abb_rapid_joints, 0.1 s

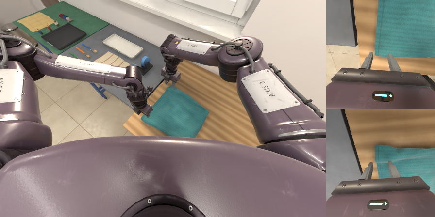R joints 88 -3 -119 47 -67 17 -2, 589 -24 73, 0 0 -100, -56 -83 0, 44. L joints 92 35 -117 116 -66 -10 135, 369 124 74, 0 0 -100, -56 -83 0, 44. Torso joints 756. Base. Camera 119 4 666, 43 2 -90, 4 -100 0
T_ROB_R: MoveAbsJ [87.9,-3.1,-118.7,46.6,-66.9,17.2,-2.2], vmax, fine, tool0;
T_ROB_R: g_MoveTo 44.1;
T_ROB_L: MoveAbsJ [92.0,34.9,-117.0,116.3,-65.6,-9.8,135.0], vmax, fine, tool0;
T_ROB_L: g_MoveTo 43.6;
Set_torso [756.2];
Set_base [0.0,0.0,0.0];

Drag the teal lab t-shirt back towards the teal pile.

T_ROB_R: MoveAbsJ [87.7,-3.2,-118.8,46.2,-66.8,17.3,-2.4], vmax, fine, tool0;
T_ROB_L: MoveAbsJ [91.8,34.8,-117.1,116.2,-65.5,-10.0,135.0], vmax, fine, tool0;
Set_base [0.0,0.1,0.0];
